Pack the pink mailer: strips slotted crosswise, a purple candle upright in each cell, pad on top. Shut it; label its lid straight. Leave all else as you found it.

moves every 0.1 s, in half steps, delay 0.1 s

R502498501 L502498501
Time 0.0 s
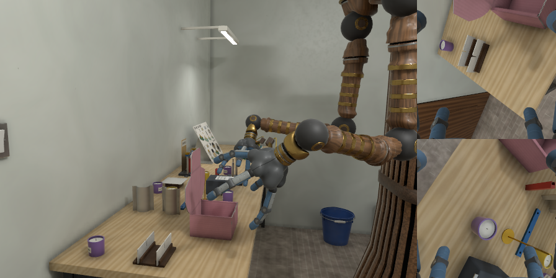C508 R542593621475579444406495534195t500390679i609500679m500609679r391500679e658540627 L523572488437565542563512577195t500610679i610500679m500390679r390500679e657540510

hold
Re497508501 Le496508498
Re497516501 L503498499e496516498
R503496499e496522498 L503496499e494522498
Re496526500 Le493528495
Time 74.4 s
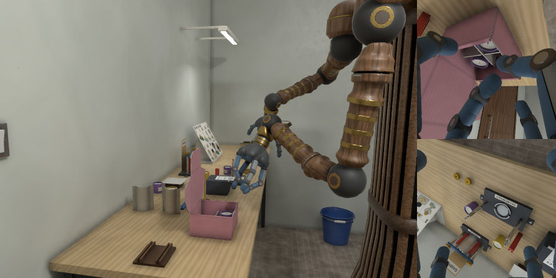C508 R580569698496582557424535445195t500390679i610500679m500609679r390500679e665475705 L533590565452583472586550500000t500533679i565500679m500513656r415500679e607564491

B501451501
B501455501
B500460500
B500466500
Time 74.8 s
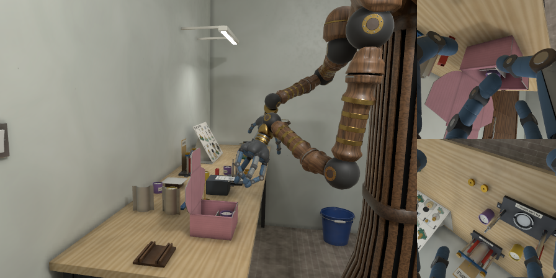C508 R584569720496582557424535445195t500390679i610500679m500609679r390500679e669475731 L538590587452583471586550500000t500533679i565500679m500513656r415500679e613564516

B501474501
B501482501
B500491500
hold
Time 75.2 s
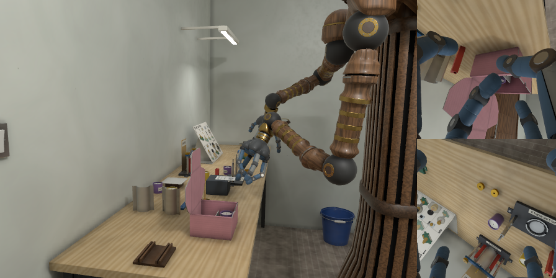C508 R585569728496582557425535444195t500390679i610500679m500609679r390500679e671475739 L539590595452583471586550500000t500533679i565500679m500513656r415500679e615565524

hold
hold
hold
hold
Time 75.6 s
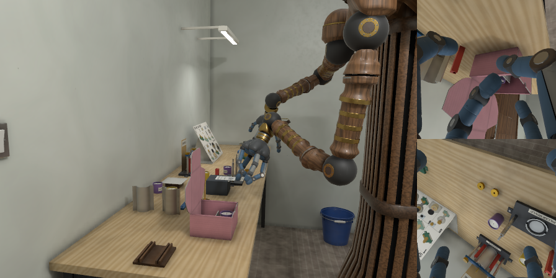C508 R585569727496582557425535445195t500390679i610500679m500609679r390500679e671475739 L539590594452583472586550500000t500533679i565500679m500513656r415500679e614564524

hold
hold
hold
hold
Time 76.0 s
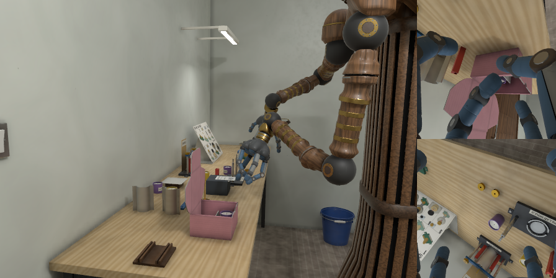C508 R586569728496582557425535445195t500390679i610500679m500609679r390500679e671475739 L539590595452583472586550500000t500533679i565500679m500513656r415500679e614564524

R485502505495494496500t500506500i494500500m500495500r506500500
R466508514488484493500t500512500i489500500m500489500r511500500
R444512526479474487500t500512500i489500500m500489500r511500500
R426510537474468485500t500509500i490500499m500490499r510500499
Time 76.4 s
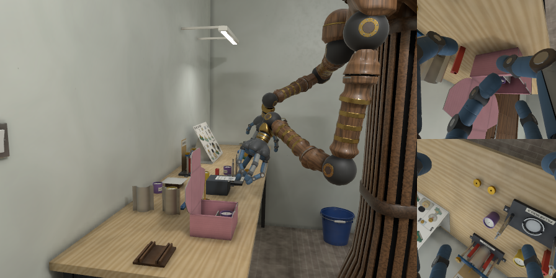C508 R580571730496586552431535437182t500399679i602500679m500601680r399500679e669473740 L539590595452583472586550500000t500533679i565500679m500513656r415500679e614564524

R417506543471464486500t500505500i489500499m500490499r510500499
R414502546470460488500t500504500i489500500m500490500r511500500
R413504548471458492500t500505500i488500500m500489500r512500500
R414508546470458494500t500507500i487500500m500488500r512500500
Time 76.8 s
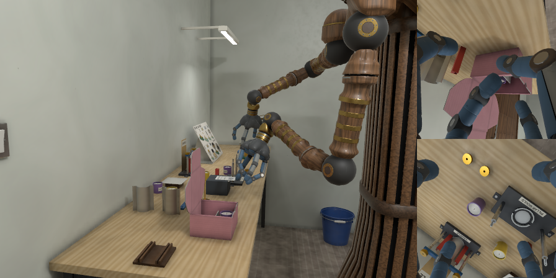C508 R559573740494596528460524412160t500408679i587500679m500587679r413500679e656463742 L539590595452583472586550500000t500533679i565500679m500513656r415500679e614564524

R417518543471458497500t500508500i488500500m500489500r512500500
R417532539473460497500t500508500i488500500m500488500r512500500
R422548531476462501500t500508500i488500500m500488500r512500500
R431562521478464502500t500509500i488500500m500488500r512500500
